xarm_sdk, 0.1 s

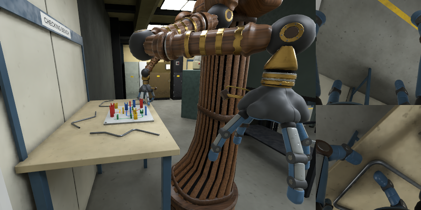R 372 -434 8, 0 0 -100, 100 3 0, 38, tips 0 -29 163, 146 0 157, 0 29 163, -146 0 157. L 236 720 122, 9 1 -100, -24 -97 -3, 195, tips 0 110 179, 110 0 179, 0 -110 179, -110 0 179. Base. Camera 543 999 344, -19 -95 -24, -98 20 0
right.set_servo_cartesian([371.7, -434.5, 8.4, -179.9, -0.1, 91.6])
right.set_gripper_position(165)
right.move_thumb(0.0, -29.1, 162.8)
right.move_index(146.2, 0.0, 157.3)
right.move_middle(0.0, 28.5, 162.9)
right.move_ring(-146.2, 0.0, 157.3)
left.set_servo_cartesian([235.7, 720.0, 121.5, -178.3, -4.8, -13.8])
left.set_gripper_position(850)
left.move_thumb(0.0, 109.8, 178.8)
left.move_index(109.8, 0.0, 178.8)
left.move_middle(0.0, -109.9, 178.8)
left.move_ring(-109.8, 0.0, 178.8)
base.move(0.0, 0.0, 0.0)

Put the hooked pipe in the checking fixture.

right.set_servo_cartesian([371.7, -434.8, 2.8, -180.0, -0.1, 91.6])
right.move_index(146.5, 0.0, 157.7)
right.move_middle(0.0, 28.4, 162.5)
right.move_ring(-146.5, 0.0, 157.7)
left.set_servo_cartesian([235.7, 720.0, 121.4, -178.2, -4.9, -13.8])
base.move(0.0, 0.1, 0.0)
